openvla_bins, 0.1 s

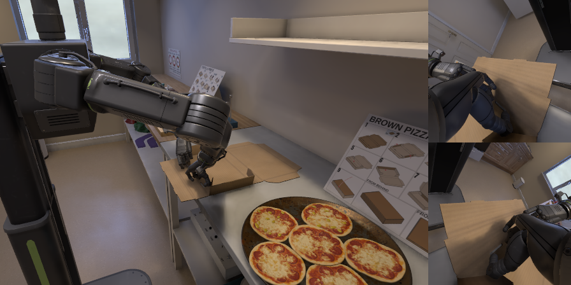R -52 152 941, 18 87 47, -77 -17 61, 34, tips 13 9 91, 12 74 92, 5 36 62, -9 34 56, -18 33 50. L -124 92 1079, 17 87 46, 1 -47 88, 33, tips 13 -9 91, 12 -74 92, 5 -37 62, -8 -34 55, -18 -33 50. Base. Camera 1380, 0 -92 -40

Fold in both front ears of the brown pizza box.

130 128 128 128 128 128 109 128 128 128 128 127 128 128 128 128 128 128 128 128 128 128 129 128 129 128 128 128 113 128 128 128 129 129 128 128 128 128 128 128 128 128 128 128 128 128 128
